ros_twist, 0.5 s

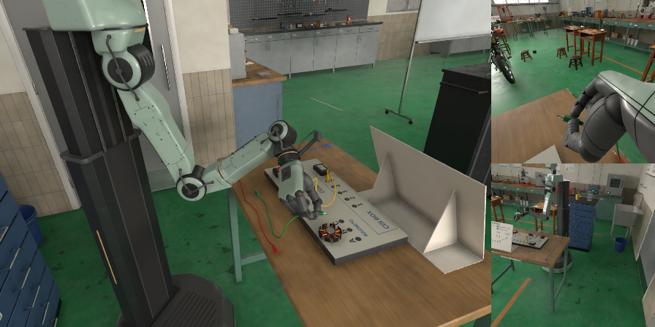R 629 24 165, 61 -5 -79, -5 -100 2, 0, tips 22 42 129, 25 66 131, 8 54 76, -14 52 68. Base. Camera 758 -650 700, -40 78 -48, 90 43 -5

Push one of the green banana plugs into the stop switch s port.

twist: {linear: {x: -0.098, y: 0.220, z: 0.047}, angular: {x: -0.27, y: 0.18, z: 0.75}}
gripper: {position: 0.000}
thumb: {thumb_x: 0.000, thumb_y: 0.000, thumb_z: 0.000}
index: {index_x: 0.000, index_y: 0.000, index_z: 0.000}
middle: {middle_x: 0.000, middle_y: 0.000, middle_z: 0.000}
ring: {ring_x: 0.000, ring_y: 0.000, ring_z: 0.000}
cmd_vel: {linear: {x: 0.000, y: 0.000}, angular: {z: 0.000}}
